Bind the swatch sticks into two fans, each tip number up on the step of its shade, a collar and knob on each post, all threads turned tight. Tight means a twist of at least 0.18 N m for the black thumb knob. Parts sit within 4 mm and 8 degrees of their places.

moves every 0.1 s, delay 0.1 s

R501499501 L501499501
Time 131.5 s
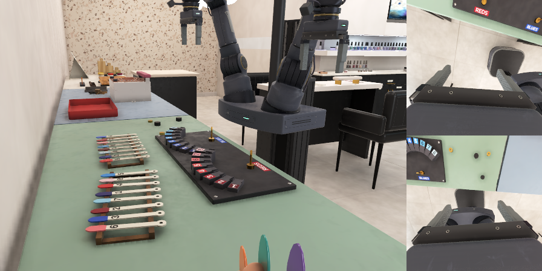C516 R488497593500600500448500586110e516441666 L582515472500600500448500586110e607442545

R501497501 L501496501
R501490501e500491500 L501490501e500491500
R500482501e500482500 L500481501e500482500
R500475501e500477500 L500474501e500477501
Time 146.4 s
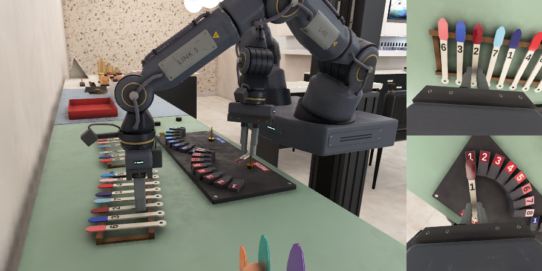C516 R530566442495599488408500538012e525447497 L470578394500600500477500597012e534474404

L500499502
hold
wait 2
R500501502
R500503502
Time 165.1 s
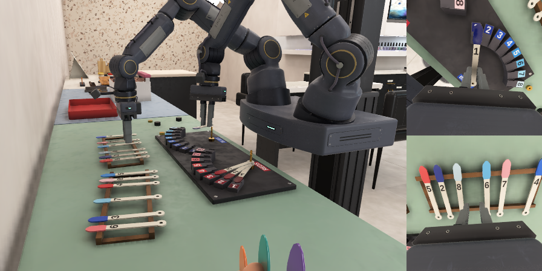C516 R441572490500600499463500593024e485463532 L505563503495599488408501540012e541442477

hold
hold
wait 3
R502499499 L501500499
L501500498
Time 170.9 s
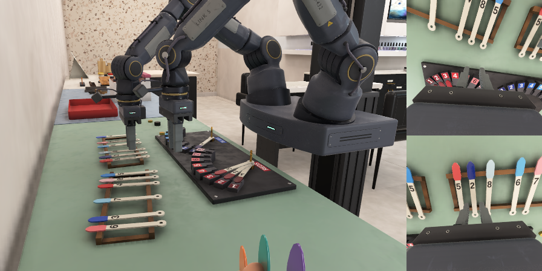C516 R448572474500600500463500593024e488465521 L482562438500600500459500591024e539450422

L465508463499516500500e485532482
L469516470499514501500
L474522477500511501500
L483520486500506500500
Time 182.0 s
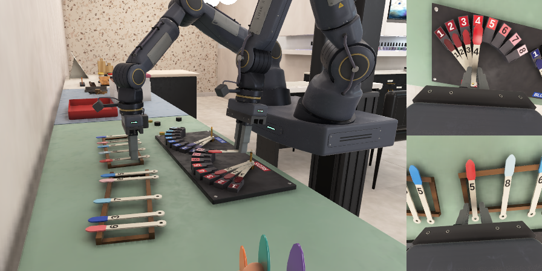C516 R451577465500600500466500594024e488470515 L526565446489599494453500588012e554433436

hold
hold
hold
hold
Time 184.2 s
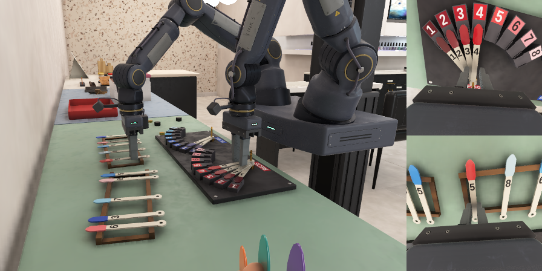C516 R451577465500600500466500594012e488470515 L526573446500600500453500588024e546441427

R508471502 L499474498
R516466504500501501500 L496476494500501500500
R527470507 L489485485500502500500
R538480509500501501500e517470511 L482495476500503500500
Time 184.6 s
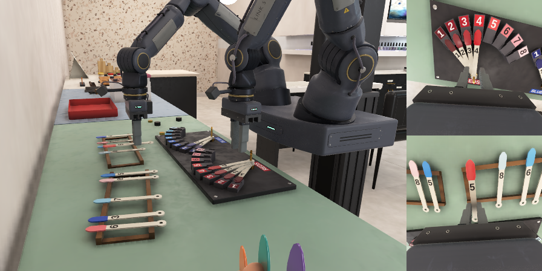C516 R455565466499600499467500594012e492461517 L524563444500600500454500589024e556436423

R545490508500501502500 L474499466500505500500
R549496505499501502500 L470499460500506500500
R550499502499501502500 L469500458500506500500
R549499499499501502500 L468500458499506501500e496518478
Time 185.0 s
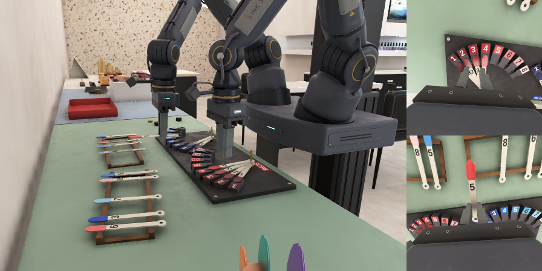C516 R475561469496600499469500595012e500449520 L513562429501600501460500592024e558440415

R549499495500502502500 L468500457499506501500
R548499492500502502500 L468499457499506500500
R547499487499501502500 L467499457500506500500
R545500484499501502500 L468499459500506500500
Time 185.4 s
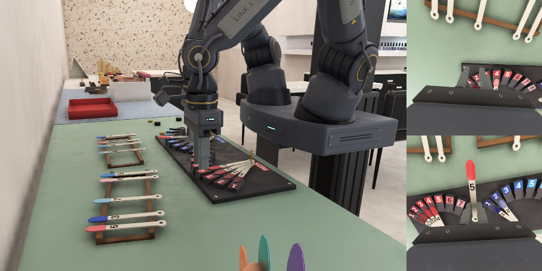C516 R495561466493600498471500596012e512442515 L499562410501600500469500595024e555448406

R544500481499501502500 L468499458499506501500
R543499477499501502500 L468500458499506501500
R541499475 L468503459500506500500
R537500474500501501500 L469507461500506500500
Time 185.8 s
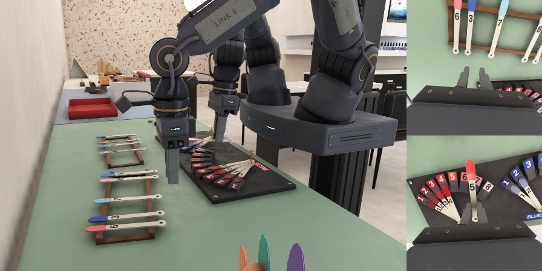C516 R514561457489599497472500596012e525440506 L485563392500600500477500597024e550458400

R529503478499501501500 L473515465499505501500
R520504484499501501500 L479521472499504501500
R511504492 L487519483
R505503498 L493513493499501501500
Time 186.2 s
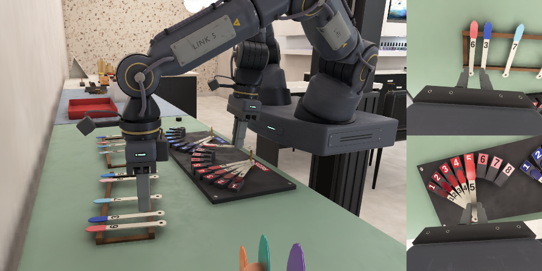C516 R525563448488599497474500596012e534442498 L474570378500600501484499599024e542473396

L498505498
hold
L500499501
hold
R500499501500500501500
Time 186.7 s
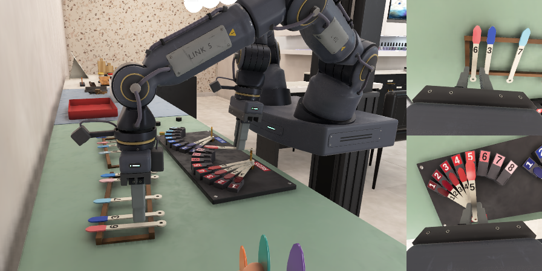C516 R525563448488599497474500596012e535443497 L473572377500600500484500599024e540477396

hold
hold
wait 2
L500501501
R501500501 L501504501
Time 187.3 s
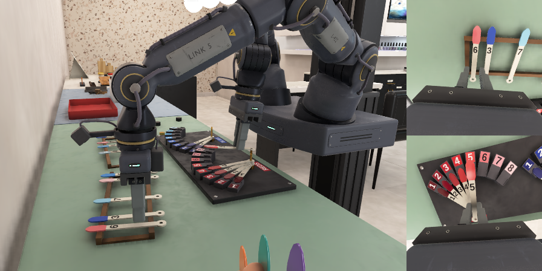C516 R525563448487599497474500596012e536442497 L473572377500600500484500599024e540477396

R501501501 L501508501500499500500
R500502501 L501510501
R500503501 L501509501
R500503501 L501506501500500500476
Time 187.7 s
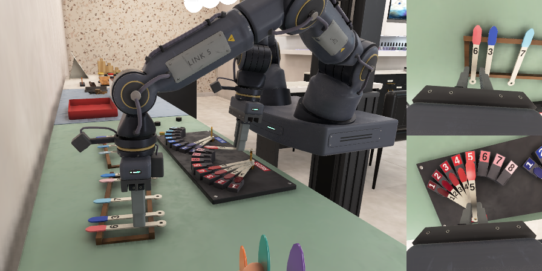C516 R525564448487599497474500596012e536443496 L473576377500600500484500599024e539479396

R501503501
R502503501
hold
L501499501
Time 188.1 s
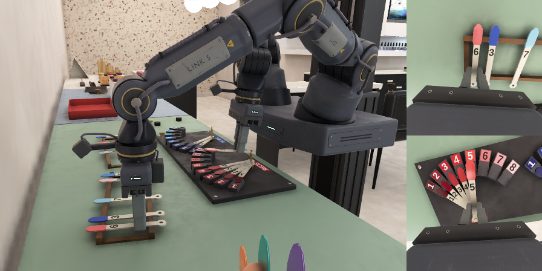C516 R525566447487599497474500596012e536444495 L473578377500600500484500599012e539480396

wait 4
R501501502
R501503502
R501506501500500499500
R501507501500500498500
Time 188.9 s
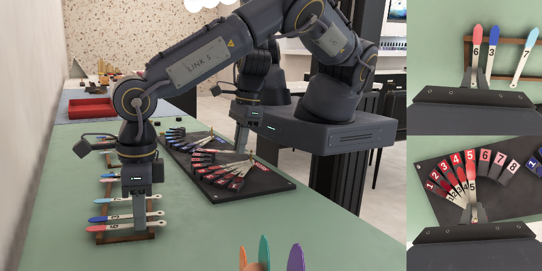C516 R525566448487599497474500596012e536444495 L473578377500600500484500599012e539480396

R501508501501500495500e479510499
R500509501502500492500e471512500
R500508501502500492500
R500506501502500493512
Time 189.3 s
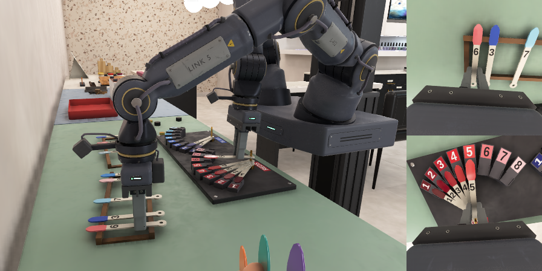C516 R525570448494600498474500596012e529448494 L473578377500600500484500599012e539480396

R501504501
R500502501
hold
R500498501 L500498501
